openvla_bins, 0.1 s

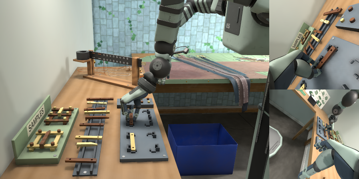R 142 -45 1113, 1 94 34, -38 32 -87, 81, tips 13 -10 103, 18 89 104, 3 90 105, -11 90 102. L -15 100 830, 0 98 21, 100 -2 8, 4, tips 12 -25 105, 14 -47 107, 6 -37 57, -9 -35 51. Base. Camera 399, 1 -94 -34

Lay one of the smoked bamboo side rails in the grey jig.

128 128 128 128 128 128 255 128 128 128 128 128 128 128 128 128 128 128 128 128 128 128 128 128 128 21 128 130 128 128 127 128 128 128 128 128 128 128 128 128 128
